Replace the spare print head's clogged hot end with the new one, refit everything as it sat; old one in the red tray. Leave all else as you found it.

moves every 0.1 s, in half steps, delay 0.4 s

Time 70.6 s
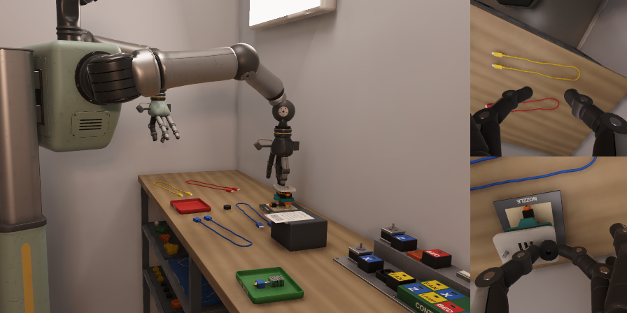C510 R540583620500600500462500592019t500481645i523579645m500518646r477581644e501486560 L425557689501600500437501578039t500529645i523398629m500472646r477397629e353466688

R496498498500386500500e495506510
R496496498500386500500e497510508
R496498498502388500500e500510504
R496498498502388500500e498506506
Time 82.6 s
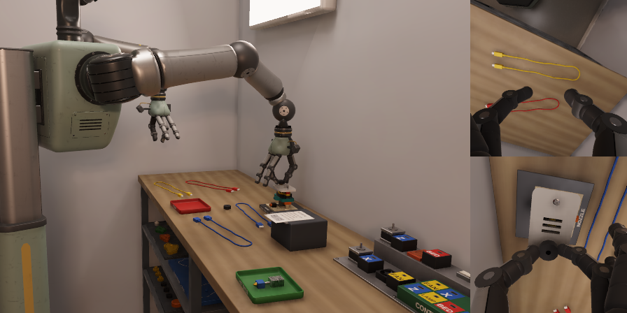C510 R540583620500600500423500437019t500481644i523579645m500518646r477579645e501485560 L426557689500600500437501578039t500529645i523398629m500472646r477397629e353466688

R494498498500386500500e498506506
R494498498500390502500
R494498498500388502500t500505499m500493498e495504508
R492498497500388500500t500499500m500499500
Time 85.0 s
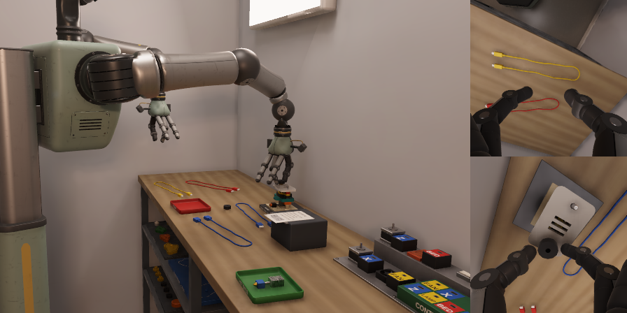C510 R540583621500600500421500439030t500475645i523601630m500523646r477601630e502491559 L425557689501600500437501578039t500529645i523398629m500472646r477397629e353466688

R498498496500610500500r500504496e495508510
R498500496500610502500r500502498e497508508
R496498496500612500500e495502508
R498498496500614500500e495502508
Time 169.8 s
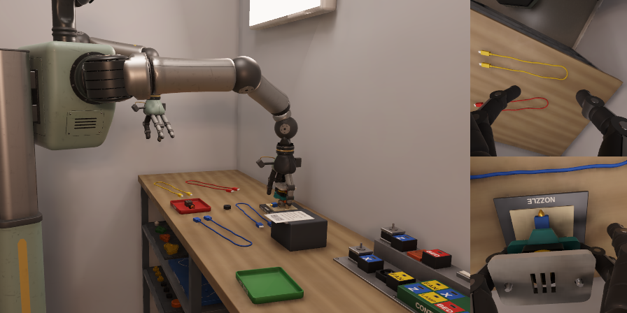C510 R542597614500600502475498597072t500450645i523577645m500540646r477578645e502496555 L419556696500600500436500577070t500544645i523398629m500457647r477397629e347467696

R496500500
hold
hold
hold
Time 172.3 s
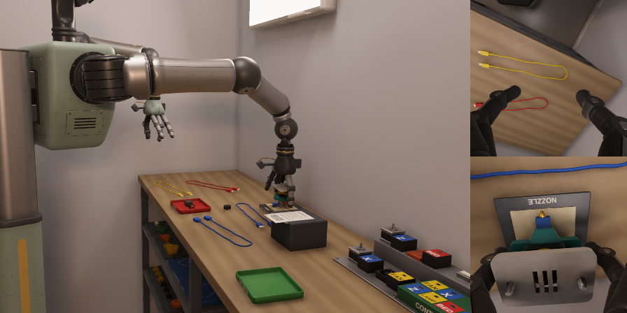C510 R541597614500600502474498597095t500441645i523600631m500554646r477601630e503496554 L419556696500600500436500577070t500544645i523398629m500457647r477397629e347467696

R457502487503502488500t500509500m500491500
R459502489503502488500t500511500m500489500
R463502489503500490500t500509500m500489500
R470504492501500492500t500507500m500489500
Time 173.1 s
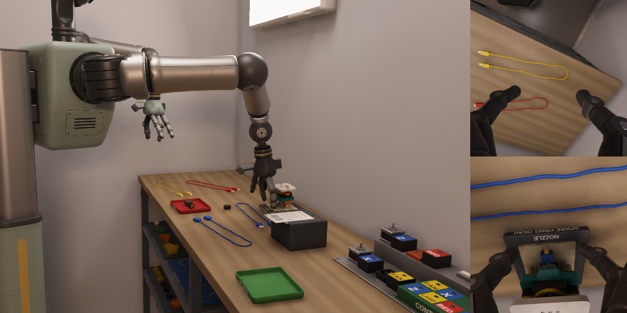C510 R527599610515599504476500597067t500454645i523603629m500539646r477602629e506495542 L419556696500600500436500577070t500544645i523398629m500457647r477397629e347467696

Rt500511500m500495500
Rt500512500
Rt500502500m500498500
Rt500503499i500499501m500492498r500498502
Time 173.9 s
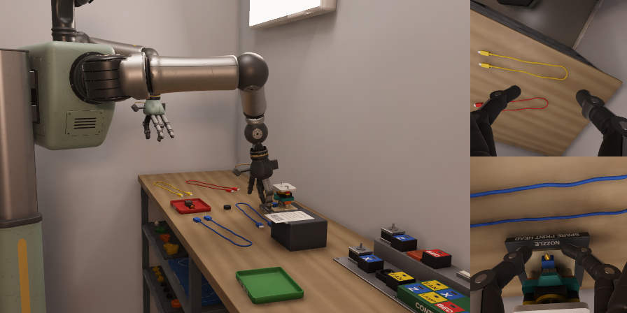C510 R526599610516599504476500597035t500469645i523602629m500522646r477602629e506495541 L419556696500600500436500577070t500544645i523398629m500457647r477397629e347467696

Rt500504499i500502498m500492498r500499501
Rt500501500i500504497m500501500r500501499
Rt500502500
hold
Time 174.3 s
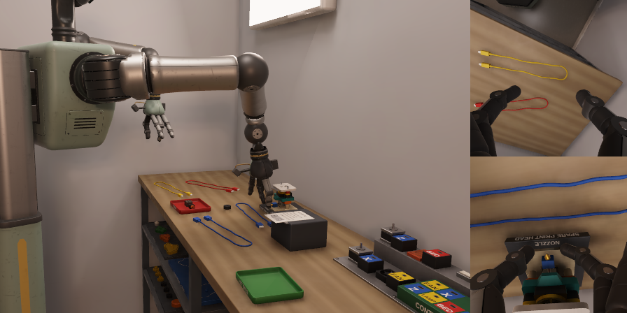C510 R526599610516599504476500597031t500473645i523599632m500522646r477602630e506495541 L419556696500600500436500577070t500544645i523398629m500457647r477397629e347467696

Rr500502498
hold
R502498500
R508498501
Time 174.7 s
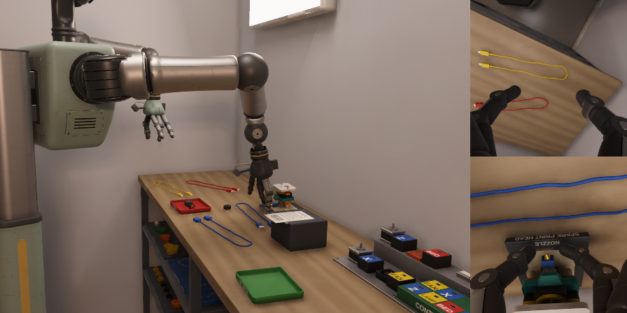C510 R526599610516599504476500597029t500475645i523602630m500522646r477601631e506495541 L419556696500600500436500577070t500544645i523398629m500457647r477397629e347467696

R510500501
R510500501
R510500501
R510500501
R510500501
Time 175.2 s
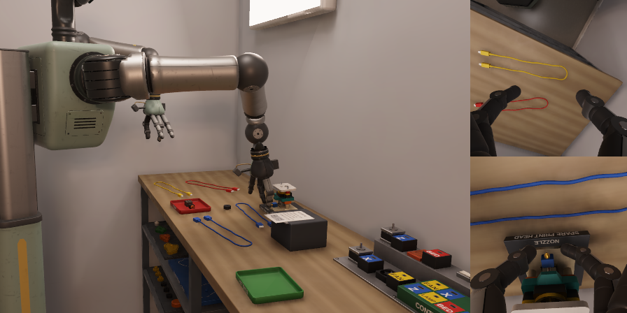C510 R527599610516599504476500597029t500475645i523603629m500523646r477601631e506495542 L419556696500600500436500577070t500544645i523398629m500457647r477397629e347467696

R510500499
R510500499
R510500501e497498512
R508500501
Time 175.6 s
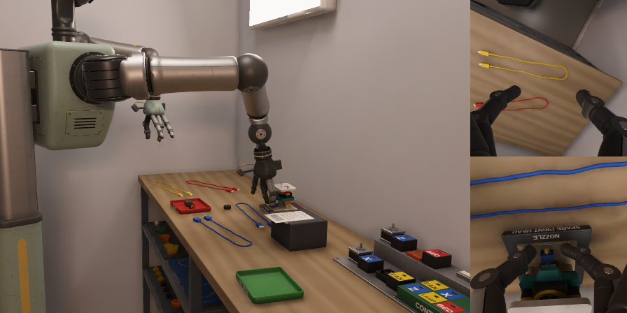C510 R530600611516599504476500597029t500475645i523603629m500523646r477601631e506495543 L419556696500600500436500577070t500544645i523398629m500457647r477397629e347467696

R508498501
hold
R502498498
hold
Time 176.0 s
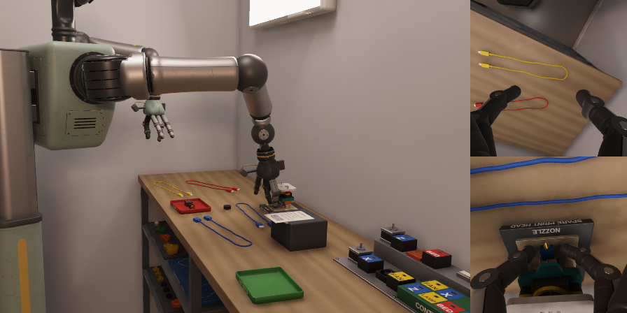C510 R532600611516599504476500597029t500475645i523603629m500523646r477601631e506495544 L419556696500600500436500577070t500544645i523398629m500457647r477397629e347467696

hold
Rt500501500m500499500r500502498
Rt500505500m500496500
Rt500508500m500492500
Rt500501500m500499500r500502498
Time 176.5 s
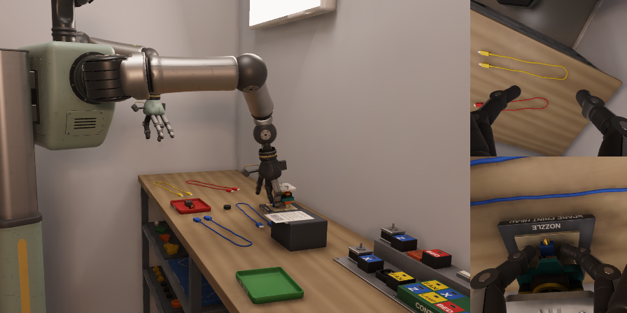C510 R533600611516599504476500597029t500476645i523603629m500523646r477601631e506495544 L419556696500600500436500577070t500544645i523398629m500457647r477397629e347467696

Rt500504499i500498502m500493498r500501499
Rt500502500i500500499m500499500r500502498
Rt500504501m500497501
Rt500499500m500498501r500503497
Rt500501499i500502498m500498499
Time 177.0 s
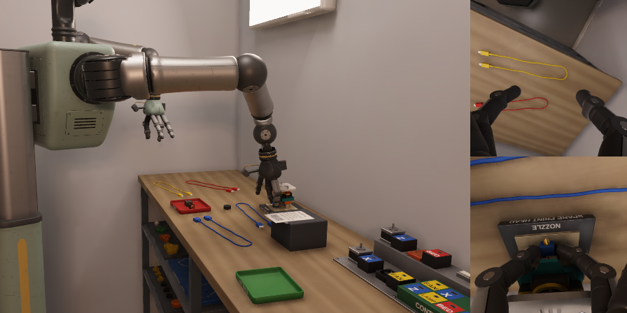C510 R533600611516599504476500597020t500480645i523602629m500518646r477600632e506495544 L419556696500600500436500577070t500544645i523398629m500457647r477397629e347467696

Rt500505497i500501499m500492496r500501499
Rt500510496i500498502m500487494r500497502
Ri500495504r500494504
Rt500509497i500494504m500488495r500494504
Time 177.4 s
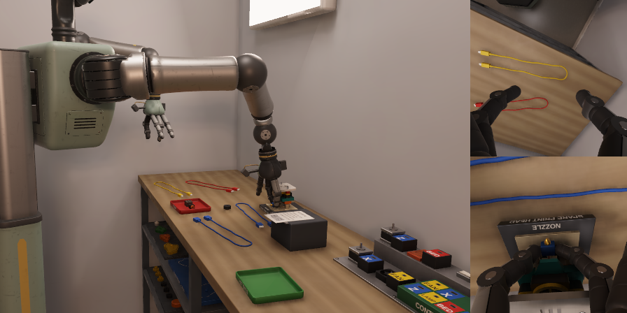C510 R533600611516599504476500597016t500481645i523599632m500515647r477599632e506495544 L419556696500600500436500577070t500544645i523398629m500457647r477397629e347467696

Ri500494504r500497502
Ri500494504
Ri500493504m500487495r500501499
hold
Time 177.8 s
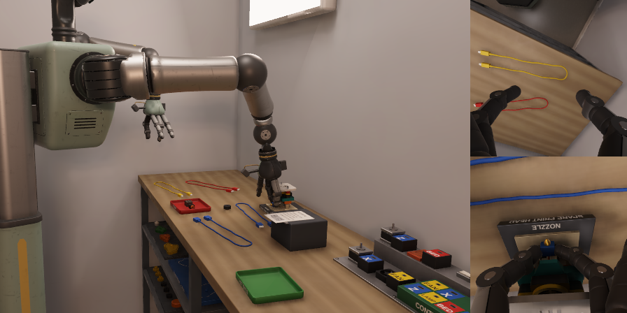C510 R533600611516599504476500597013t500483644i523594637m500514645r477590639e506495544 L419556696500600500436500577070t500544645i523398629m500457647r477397629e347467696

Ri500495503
Ri500495503
hold
R496498498
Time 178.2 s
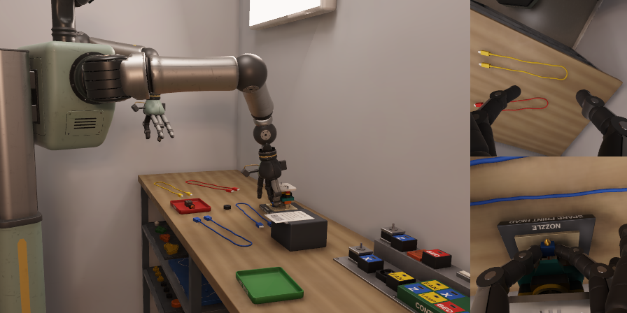C510 R533600611516599504476500597013t500483644i523586641m500514645r477585642e506495544 L419556696500600500436500577070t500544645i523398629m500457647r477397629e347467696

hold
R494498498
hold
R496496498
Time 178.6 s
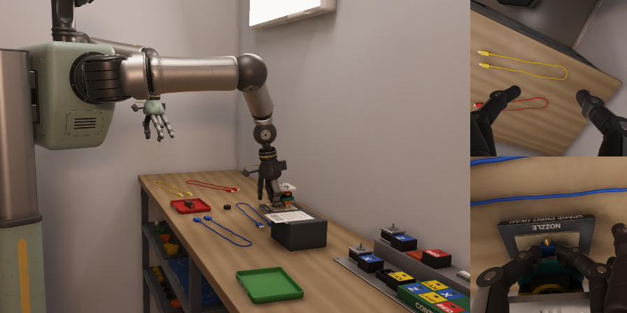C510 R533600611516599504476500597013t500483644i523581644m500514645r477584643e506495544 L419556696500600500436500577070t500544645i523398629m500457647r477397629e347467696

hold
hold
hold
Rt500505499m500494498r500503499
Rt500501500m500499500r500501500
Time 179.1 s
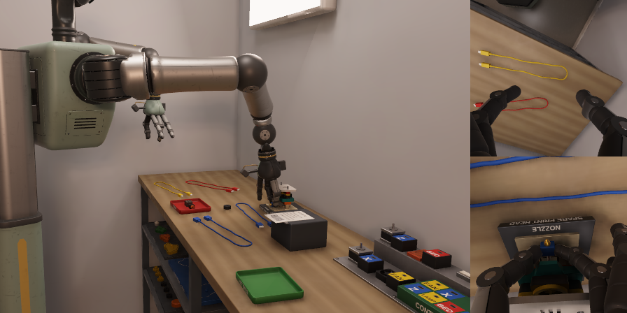C510 R533600611516599504476500597013t500483644i523581644m500514645r477584643e506495544 L419556696500600500436500577070t500544645i523398629m500457647r477397629e347467696

Rt500499500m500501500
Rr500498501
Rt500499499m500501499
Rt500499500i500501499m500501500r500499500
Rt500494500i500505497m500506500r500504498
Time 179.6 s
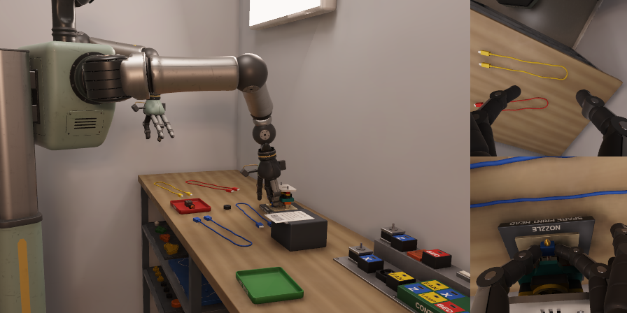C510 R533600611516599504476500597015t500482644i523581644m500515646r477585643e506495544 L419556696500600500436500577070t500544645i523398629m500457647r477397629e347467696

Rt500490501i500513492m500510501r500512492
Ri500513492m500510501r500512492
Ri500513491r500507495
Ri500510492m500504500r500510492
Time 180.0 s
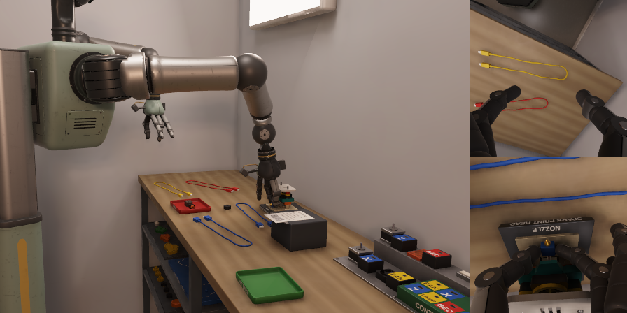C510 R533600611516599504476500597018t500481644i523581644m500516646r477583643e506495544 L419556696500600500436500577070t500544645i523398629m500457647r477397629e347467696

Rt500498500i500507494m500502500
Ri500505496r500507494
hold
R492498497
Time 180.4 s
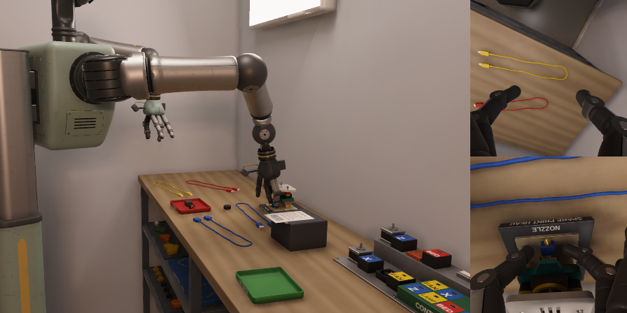C510 R533600611516599504476500597036t500472645i523596635m500526646r477594636e506495544 L419556696500600500436500577070t500544645i523398629m500457647r477397629e347467696

R478496493
R469490490
R467480490500502504500
R472464492497500508500
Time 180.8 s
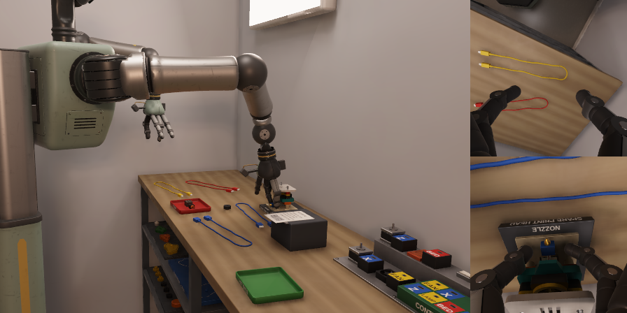C510 R533600611516599504476500597039t500471645i523603629m500528646r477601630e506495544 L419556696500600500436500577070t500544645i523398629m500457647r477397629e347467696

R486450495497500512500
R496436498497500516500
R500426496495502518500e493464512
R505424488495506516500e491456509
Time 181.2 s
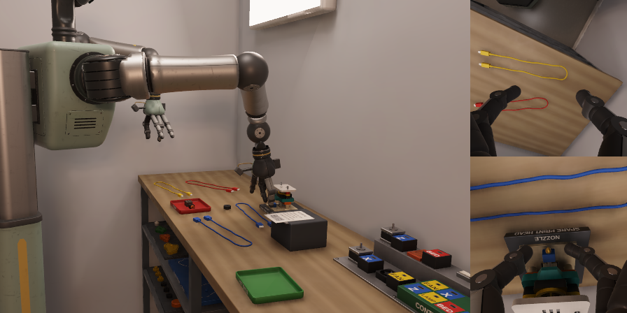C510 R526597610514599504476500597039t500471645i523603629m500528646r477602630e506493541 L419556696500600500436500577070t500544645i523398629m500457647r477397629e347467696

R510434475497516510500e492452495
R515456453498530506500e498470472
R522478435500542502500e505494452
R532494414500556500500e506498436
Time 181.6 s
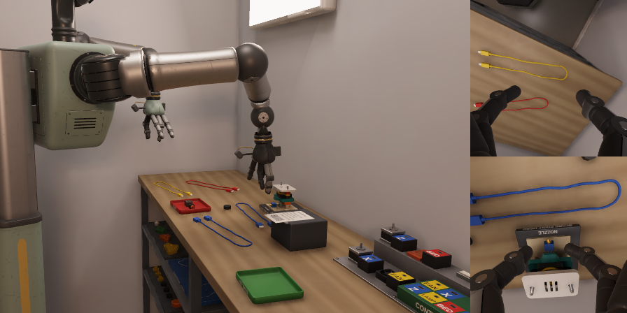C510 R526583609503600501477500597039t500471645i523603629m500528646r477602630e505485541 L419556696500600500436500577070t500544645i523398629m500457647r477397629e347467696

R539498394500572500500e504494420
R537500392500572500500e502504420
R535504402500566500500e499512430
R528518420500554500500
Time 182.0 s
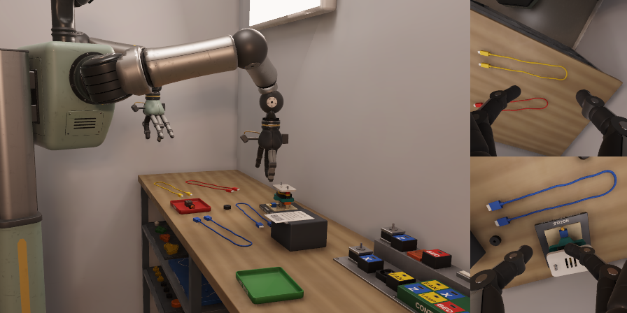C510 R530575598500600500503500600039t500471645i523603629m500528646r477602630e506480529 L419556697500600500436500577070t500544645i523398629m500457647r477397629e347467696

R520538439500542500500
R513558461498528500500
R507572482498514500500
R500568494
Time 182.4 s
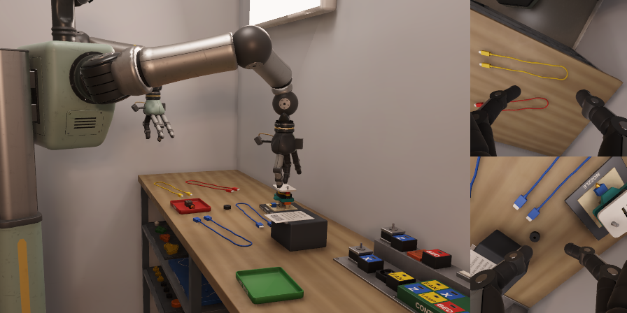C510 R538576576500600500552500586039t500471645i523603629m500528646r477602630e505482512 L419556696500600500436500577070t500544645i523398629m500457647r477397629e347467696

R498550500
R498528500
hold
hold
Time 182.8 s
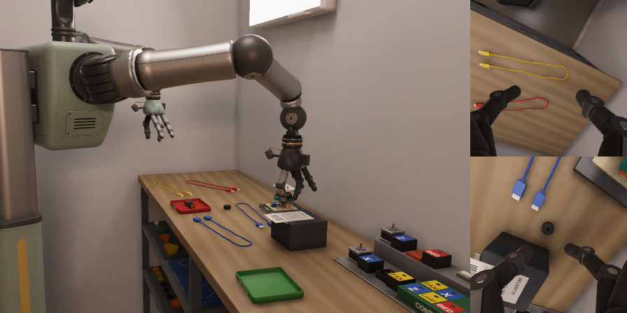C510 R541589569499600499566501575039t500471645i523603629m500528646r477602630e506490511 L419556696500600500436500577070t500544645i523398629m500457647r477397629e347467696

hold
hold
R498510500t500503500m500497500
R496524500t500503499m500496499
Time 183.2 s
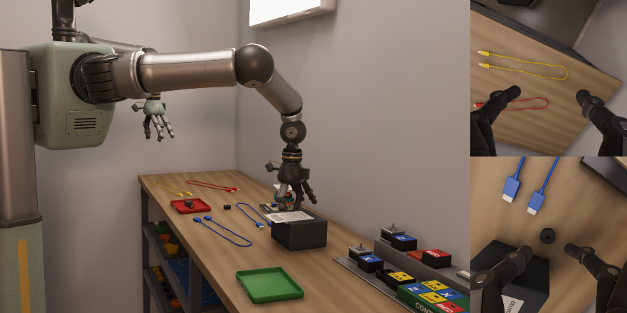C510 R541595569500600499566501575039t500471645i523603629m500528646r477602630e507492511 L419556696500600500436500577070t500544645i523398629m500457647r477397629e347467696

R496532498t500501500m500499500
R496532498t500503500m500497500
R496532500t500504500m500496500
R498524500t500505500m500496500
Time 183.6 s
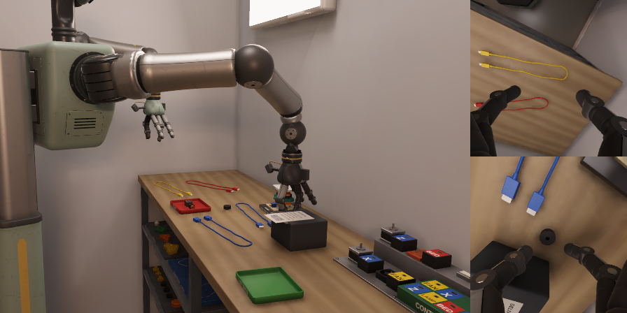C510 R540598569500600499566501575036t500472645i523603629m500526646r477602630e507493512 L419556696500600500436500577070t500544645i523398629m500457647r477397629e347467696

R498512498t500505500m500496500
R498502498t500504500m500496500
Rt500504500m500496500
Rm500497499
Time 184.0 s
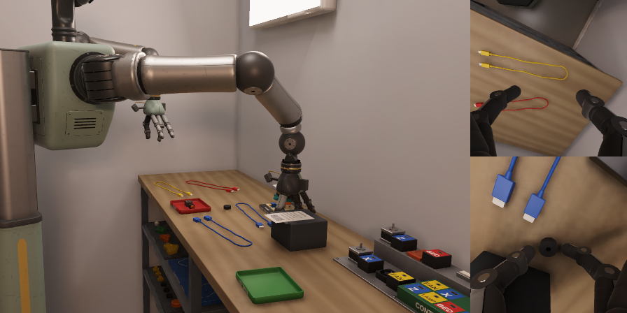C510 R540604569500600499566501575029t500476645i523603629m500522646r477602630e507496513 L419556696500600500436500577070t500544645i523398629m500457647r477397629e347467696

Rt500506498i500497502m500491497r500498502
Rt500510497i500494505m500485495r500494505
R498496500i500494505r500492507
R498484500t500510497i500494505m500486495r500493506
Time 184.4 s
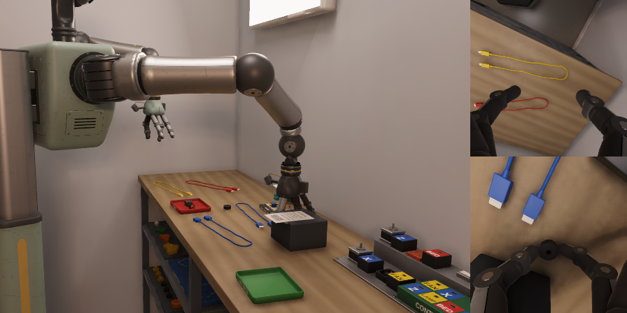C510 R540605569500600499566501575022t500479645i523603629m500519646r477602630e507497513 L419556696500600500436500577070t500544645i523398629m500457647r477397629e347467696

R498466500i500494505m500485495r500494505
R498438498i500493505r500494504
R498416498i500493505
R498410498
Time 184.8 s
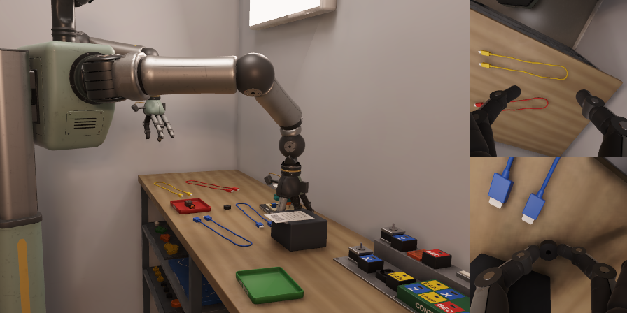C510 R540604569500600499566501575019t500481645i523596635m500517646r477595635e507496513 L419556696500600500436500577070t500544645i523398629m500457647r477397629e347467696

R498410500i500497502r500496503e494460496
R498424502500492500500i500499500r500495503e494460500
R497440508500480500500r500497502
R497464512500464500500i500499501r500500499
